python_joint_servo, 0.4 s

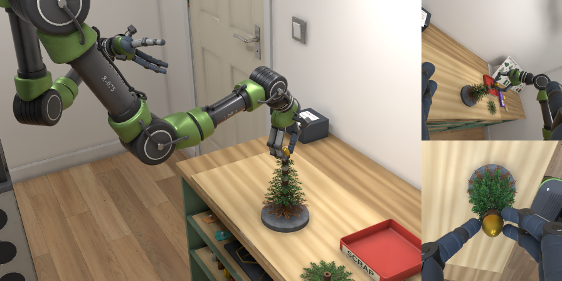R joints -10 19 82 8 -62 167, 642 -109 231, 0 -1 -100, -93 -36 0, 25, tips 0 -22 145, 12 20 147, -12 20 147. L joints 49 -12 113 113 -102 67, 448 289 428, 81 -54 -22, -19 -61 77, 126, tips 0 75 145, 12 -74 147, -12 -74 147. Torso joints 827. Base. Camera -57 -1266 1005, 34 81 -48, 91 -41 -6
right.servo_j([-0.173, 0.335, 1.428, 0.140, -1.081, 2.918])
right.gripper.move(0.025)
right.move_thumb(0.000, -0.022, 0.145)
right.move_index(0.012, 0.020, 0.147)
right.move_middle(-0.012, 0.020, 0.147)
left.servo_j([0.862, -0.208, 1.973, 1.966, -1.784, 1.177])
left.gripper.move(0.126)
left.move_thumb(0.000, 0.075, 0.145)
left.move_index(0.012, -0.074, 0.147)
left.move_middle(-0.012, -0.074, 0.147)
torso.move(0.827)
base.move(0.000, 0.000, 0.000)

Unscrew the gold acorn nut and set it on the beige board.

right.servo_j([-0.173, 0.332, 1.423, 0.141, -1.070, 2.916])
right.gripper.move(0.002)
right.move_thumb(0.000, -0.011, 0.143)
right.move_index(0.012, 0.010, 0.145)
right.move_middle(-0.012, 0.010, 0.145)
